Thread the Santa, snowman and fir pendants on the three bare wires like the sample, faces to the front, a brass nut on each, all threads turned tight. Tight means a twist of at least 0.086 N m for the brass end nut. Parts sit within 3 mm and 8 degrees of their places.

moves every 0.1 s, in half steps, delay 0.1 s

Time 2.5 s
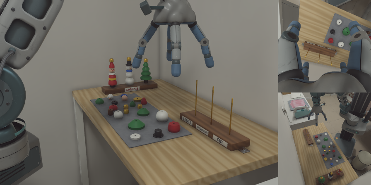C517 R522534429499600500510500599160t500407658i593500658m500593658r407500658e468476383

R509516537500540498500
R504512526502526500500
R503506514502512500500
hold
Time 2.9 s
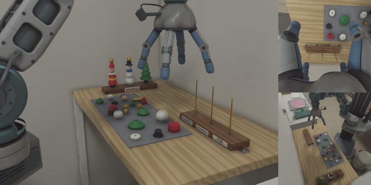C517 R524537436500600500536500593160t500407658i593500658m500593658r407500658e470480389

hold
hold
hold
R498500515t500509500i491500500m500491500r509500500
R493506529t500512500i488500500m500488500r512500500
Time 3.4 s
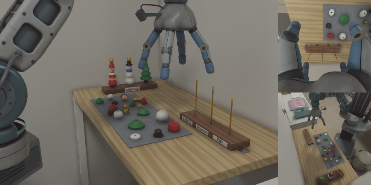C517 R524537436500600500537500593160t500407658i593500658m500593658r407500658e470481389

R489524546t500511500i489500500m500489500r511500500
R487544557t500511499i490500499m500490499r510500499
R487562563t500511500i489500500m500489500r511500500
R485572565t500511500i489500500m500489500r511500500
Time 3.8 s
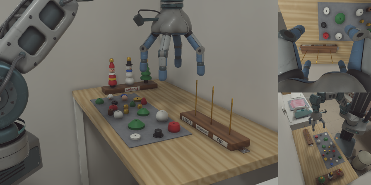C517 R522542444500600500537500593140t500421658i580500658m500580658r420500658e472485394

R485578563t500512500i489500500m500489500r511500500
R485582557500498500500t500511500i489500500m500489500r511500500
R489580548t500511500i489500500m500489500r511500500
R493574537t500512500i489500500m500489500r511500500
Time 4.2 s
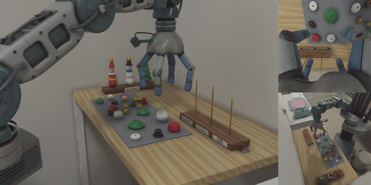C517 R519558458500600499536501593112t500436658i567500658m500567658r433500658e473501404

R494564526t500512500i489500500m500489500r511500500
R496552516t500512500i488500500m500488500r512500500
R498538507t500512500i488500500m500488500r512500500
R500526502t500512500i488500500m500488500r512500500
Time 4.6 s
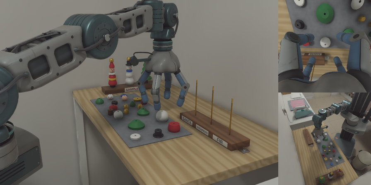C517 R518572464500600499536501593085t500450658i554500658m500554658r446500658e473515408

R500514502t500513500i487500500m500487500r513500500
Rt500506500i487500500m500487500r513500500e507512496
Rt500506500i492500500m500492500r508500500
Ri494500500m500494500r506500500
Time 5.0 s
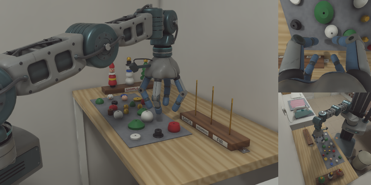C517 R518575464500600500536500593059t500464658i541500658m500541658r458500658e474519408

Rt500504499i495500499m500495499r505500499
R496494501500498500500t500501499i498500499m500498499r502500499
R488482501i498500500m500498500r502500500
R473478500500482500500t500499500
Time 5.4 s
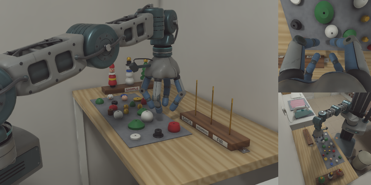C517 R518575464500600500535500594046t500468657i533500657m500533657r467500657e474519408

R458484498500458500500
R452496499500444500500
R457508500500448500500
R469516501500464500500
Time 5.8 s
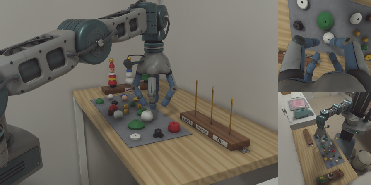C517 R510572464500600500511500599046t500468657i532500658m500532658r468500658e469516407

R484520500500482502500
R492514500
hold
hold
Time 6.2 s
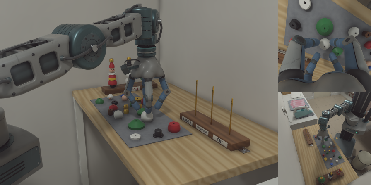C517 R506575464500600500494500600046t500468657i532500658m500532658r468500658e467519406

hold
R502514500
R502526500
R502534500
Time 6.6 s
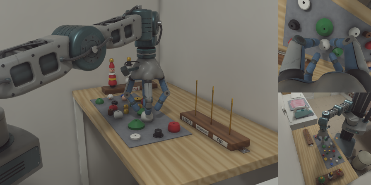C517 R506577464500600500494500600046t500468657i532500658m500532658r468500658e467519406

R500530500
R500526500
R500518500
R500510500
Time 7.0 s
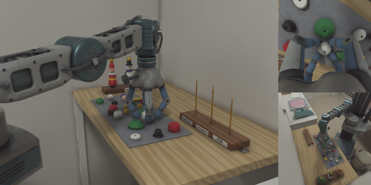C517 R506583464500600500494500600046t500468657i532500658m500532658r468500658e467526406

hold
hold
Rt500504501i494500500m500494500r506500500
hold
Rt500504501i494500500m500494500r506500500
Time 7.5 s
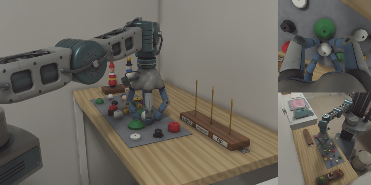C517 R506584464500600500494500600042t500469658i530500658m500530658r470500658e467527406

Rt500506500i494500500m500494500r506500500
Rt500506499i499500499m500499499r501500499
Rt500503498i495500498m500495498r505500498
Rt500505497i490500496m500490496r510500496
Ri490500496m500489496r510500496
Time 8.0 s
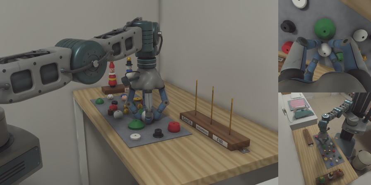C517 R506584464500600500494500600035t500473658i527500658m500527658r473500658e467527406

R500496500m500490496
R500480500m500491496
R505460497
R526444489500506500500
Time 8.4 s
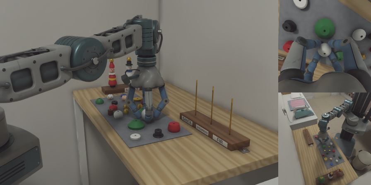C517 R506581464500600500494500600034t500473657i526500658m500526658r474500658e467526406

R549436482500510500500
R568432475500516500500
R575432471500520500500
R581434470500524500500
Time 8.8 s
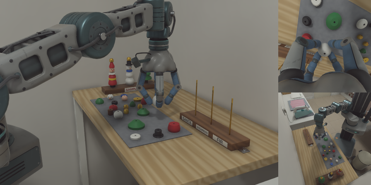C517 R517568460500600500503500600034t500473657i526500658m500526658r474500658e472513404

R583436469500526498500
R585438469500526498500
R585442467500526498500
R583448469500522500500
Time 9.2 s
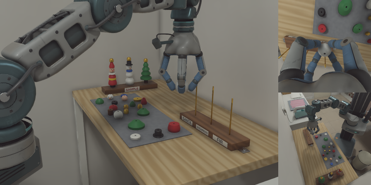C517 R534555453500600500521500598034t500473657i526500658m500526658r474500658e482499403

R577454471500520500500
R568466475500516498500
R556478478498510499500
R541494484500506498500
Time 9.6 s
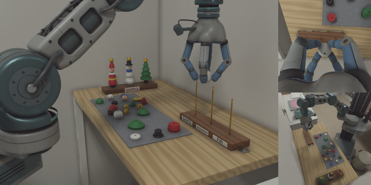C517 R548547448500600500533500594034t500473657i526500658m500526658r474500658e490489406

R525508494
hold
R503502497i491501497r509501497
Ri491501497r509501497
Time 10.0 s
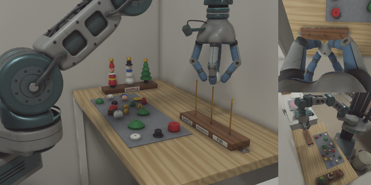C517 R554548445500600500535500594034t500473657i526500658m500526658r474500658e493491407

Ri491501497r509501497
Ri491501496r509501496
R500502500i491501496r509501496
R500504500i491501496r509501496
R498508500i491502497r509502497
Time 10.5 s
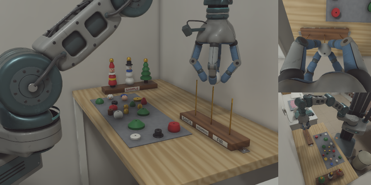C517 R553548445500600500535500594034t500473657i526500658m500526658r474500658e493492406

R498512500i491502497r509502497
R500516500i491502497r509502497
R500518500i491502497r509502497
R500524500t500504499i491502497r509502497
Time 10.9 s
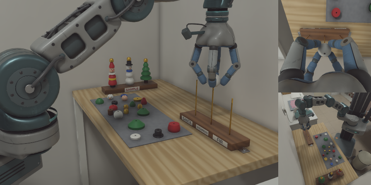C517 R553550445501600500535500594034t500473657i527500658m500526658r474500658e494495406

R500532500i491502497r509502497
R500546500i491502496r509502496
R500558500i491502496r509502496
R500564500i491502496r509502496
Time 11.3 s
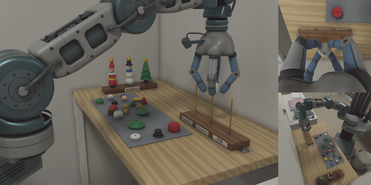C517 R553557445500600500535500594034t500473658i527500658m500526658r474500658e495502404

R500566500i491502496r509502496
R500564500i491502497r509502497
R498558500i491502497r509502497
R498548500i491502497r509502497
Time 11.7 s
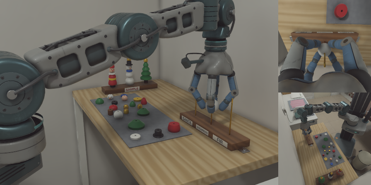C517 R553570445500600500535500594034t500473658i526500658m500526657r474500657e496515403

R500534500i491502496r509502496
R500522500t500502499i495501498m500495498r505501498
Rt500501500i500500499m500501500r500500499
Rt500498500i502500500m500502500r498500500
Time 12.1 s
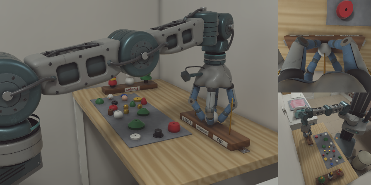C517 R553578445500600500535500594034t500473658i527500658m500526658r473500658e496523403

Rt500496500i504500500m500504500r496500500
Rt500494500i505500500m500505500r495500500
Rt500496500
hold
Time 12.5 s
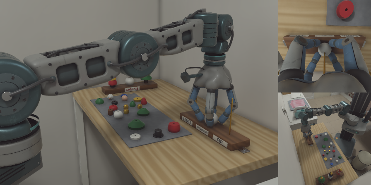C517 R553579445501600500535500594040t500470658i529500658m500529658r471500658e496523403

Rm500501500
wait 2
R500478500
R500454500
R500426500
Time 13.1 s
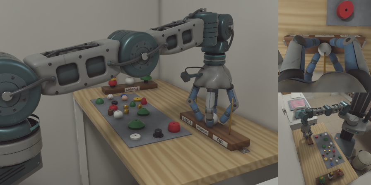C517 R553577445500600500535500594047t500467658i533500658m500533658r467500658e496522403

R500418500
R500442500
R500478500
R498492500t500505500i495500500m500495500r505500500
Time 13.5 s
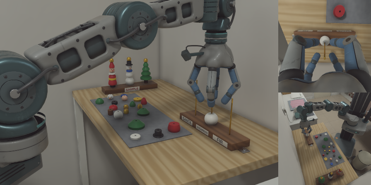C517 R553563445501600500535499594047t500467658i533500658m500533658r467500658e495507403

R491460504t500504498i495500498m500494498r505500498
R476426510t500504500i496500500m500496500r504500500
R443430520500498500500t500503499i496500499m500496499r504500499
R413456530498494500500t500501501i499500501m500500501r501500501
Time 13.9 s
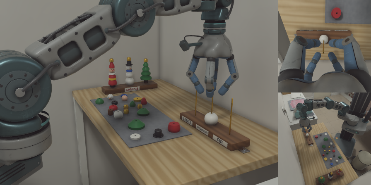C517 R551555446501600500535499594038t500471657i529500657m500528657r471500657e493499404

R397474535499492502500t500502499i496500499m500496499r504500499
R393484541500490502500t500499500i501500500m500501500r503500499
R392492539500490502500t500499500i501500500m500501500
R393498534500490500500t500499501i502500501
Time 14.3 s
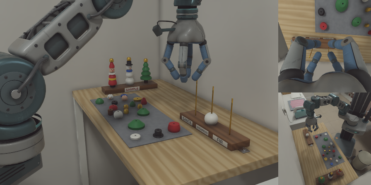C517 R534548452500600500531500595034t500473657i526500657m500526657r473500657e481492403

R394506536500490500500
R394514538500488502500e432504508
R394524538500488502500e428488507
R396534536499488502500e435470504
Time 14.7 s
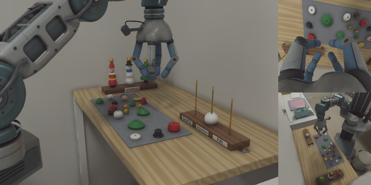C517 R510548462501600500523500597037t500472658i528500658m500528657r473500657e467494404

R405548532498488500500e448470505
R414562529500490500500
R432574523500492500500
R449580517500492500500e482504511
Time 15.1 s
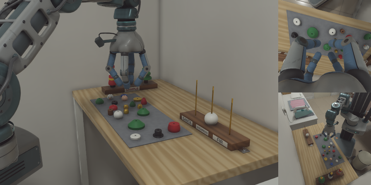C517 R489558469500600500515500599036t500472658i528500658m500528657r473500657e455489405

R470576512500494502500e496502509
R483564506500496502500e505500513
R494546501
R498532500
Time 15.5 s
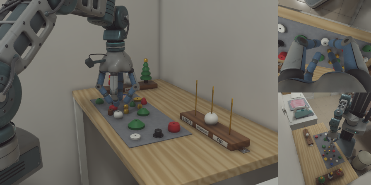C517 R482573472500600500511500599037t500472658i528500658m500528657r473500657e454490408

R500516500
hold
hold
hold
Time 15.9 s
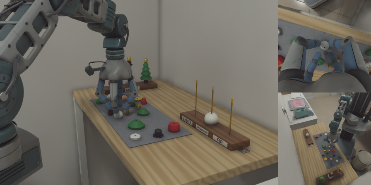C517 R482578472500600500510500599037t500472658i528500658m500528657r473500657e454491409

R500510500
R502522501
R502528501
R502526501
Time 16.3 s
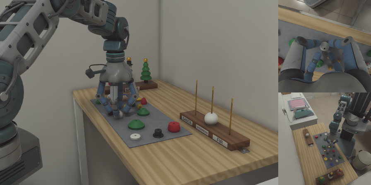C517 R482581472500600500510500599037t500472658i528500658m500528657r473500657e454492410

R500520500
R500516500
hold
hold
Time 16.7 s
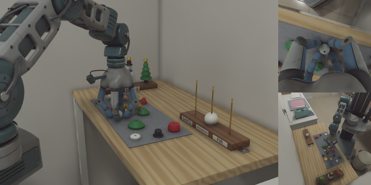C517 R482584472500600500510500599037t500472658i528500658m500528657r473500657e455493411

hold
Rt500505500i495500500m500496500r504500500
hold
Rt500505500i495500500m500496501
Rt500505500i494500500m500496501r504500501
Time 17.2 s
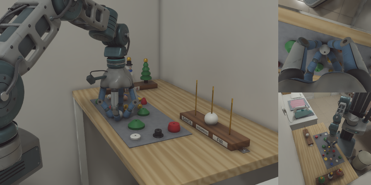C517 R482585472500600500510500599030t500476658i524500658m500525657r476500657e455493411

Rt500501500i497500500m500499500r504500500
Rt500502499i498500499m500497499r501500500
Rt500505497i493500496m500492496r505500497
Rt500506497i491500496m500490496r507500496
R500490500
